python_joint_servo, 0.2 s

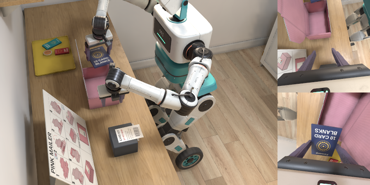R joints 119 16 -106 88 -70 99 -29, 462 -116 145, 3 -29 -96, 100 9 0, 108. L joints 91 51 -70 84 -72 99 -57, 499 238 148, -3 -38 -93, -100 8 0, 70. Torso joints 267. Base. Camera 748 1175 1199, -26 -65 -72, -93 37 1
right.servo_j([2.076, 0.280, -1.858, 1.532, -1.221, 1.724, -0.513])
right.gripper.move(0.108)
left.servo_j([1.592, 0.891, -1.230, 1.462, -1.251, 1.730, -0.995])
left.gripper.move(0.070)
torso.move(0.267)
base.move(0.000, 0.000, 0.000)

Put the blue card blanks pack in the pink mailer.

right.servo_j([2.037, 0.050, -1.876, 1.265, -1.174, 1.753, -0.396])
right.gripper.move(0.098)
left.servo_j([1.590, 0.892, -1.230, 1.463, -1.251, 1.728, -0.996])
